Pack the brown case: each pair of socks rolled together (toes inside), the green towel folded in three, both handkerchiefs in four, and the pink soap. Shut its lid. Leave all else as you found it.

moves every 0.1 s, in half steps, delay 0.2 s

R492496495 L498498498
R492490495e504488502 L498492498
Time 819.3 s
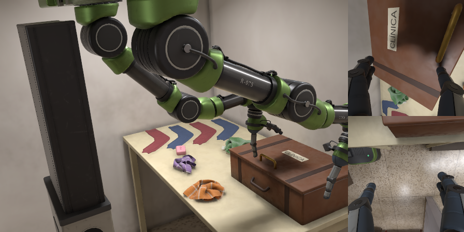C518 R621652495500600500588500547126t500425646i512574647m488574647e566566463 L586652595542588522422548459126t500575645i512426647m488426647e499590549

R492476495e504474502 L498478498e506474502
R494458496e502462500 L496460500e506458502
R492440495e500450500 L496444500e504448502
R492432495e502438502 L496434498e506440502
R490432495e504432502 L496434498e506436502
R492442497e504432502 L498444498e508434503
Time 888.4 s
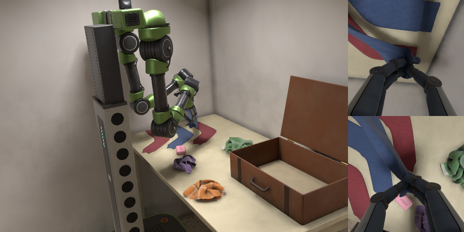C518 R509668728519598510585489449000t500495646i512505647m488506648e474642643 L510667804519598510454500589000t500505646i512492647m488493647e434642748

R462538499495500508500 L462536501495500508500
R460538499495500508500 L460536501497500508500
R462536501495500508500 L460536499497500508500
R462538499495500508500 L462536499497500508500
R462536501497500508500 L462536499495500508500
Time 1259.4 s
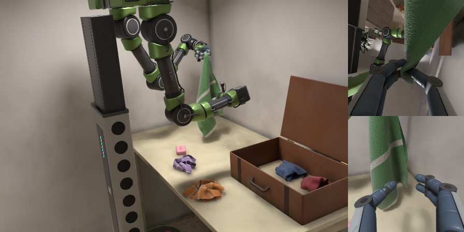C518 R555630711501524597599483503040t500471646i512528647m488528647e494616618 L535577744504524403599513507000t500504645i512492647m488495646e465606743

Re506444502 Le485456483
Re508444505 Le485456485
Re508446505 L498498498e487458487
Re510452505 Le489462487
Re510458505 Le491466489
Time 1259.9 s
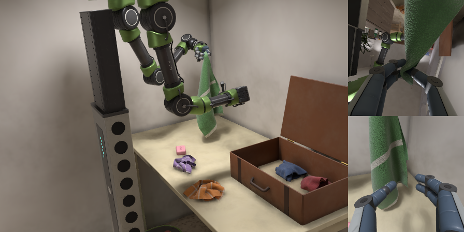C518 R555630711501524597598483503040t500471646i512528647m488528647e494605618 L535577744504525403599513507000t500504645i512492647m488495646e461597740

R498498498e508466505 Le493472493
Re508472505 L496496498
R498496498
hold
hold
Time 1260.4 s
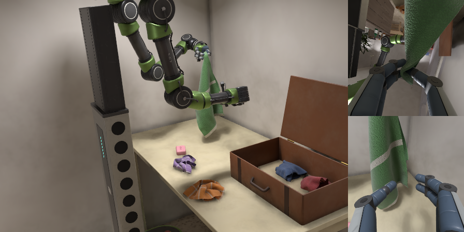C518 R555631711501524597599483503040t500471646i512528647m488528647e495598618 L535577744504525403599513507000t500504645i512492647m488495646e460591738

hold
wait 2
R509494515499490494500
R517492532499482488500
R526488546498474482500
R530488551498472482500
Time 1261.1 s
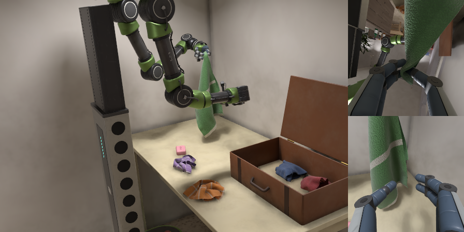C518 R556630713498524597598480507040t500471646i512528647m488528647e499597620 L535577744504525403599513507000t500504645i512492647m488495646e460591738

R530486551498470480500 L500498498
R530486551498470480500
R528486548496470480500
R528486550496472478500
R528486550496472478500
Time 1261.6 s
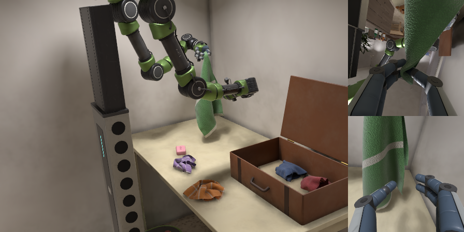C518 R561628722483527595592469525040t500471646i512528647m488528647e511592629 L535577744504525403599513507000t500504645i512492647m488495646e460591738

R528486550498472480500
R528486550498470480500
R526488546498472480500
R519490534497480486500
hold
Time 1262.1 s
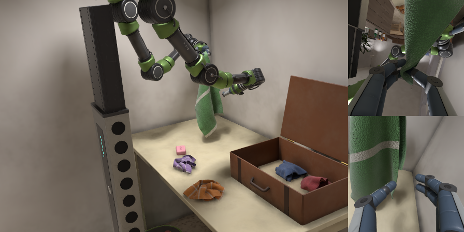C518 R567626733469532590579457543040t500471646i512528647m488528647e527581642 L535577744504525403599513507000t500504645i512492647m488495646e460591738

hold
L496498496
hold
hold
hold
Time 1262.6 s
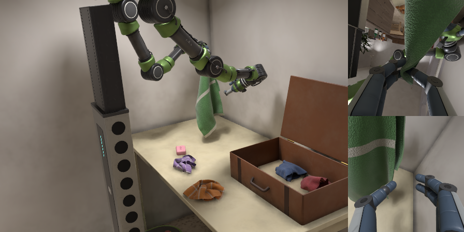C518 R568625736464534587574454549040t500471646i512528647m488528647e533574648 L535577744504525403599513507000t500504645i512492647m488495646e460591738

hold
hold
hold
hold
hold
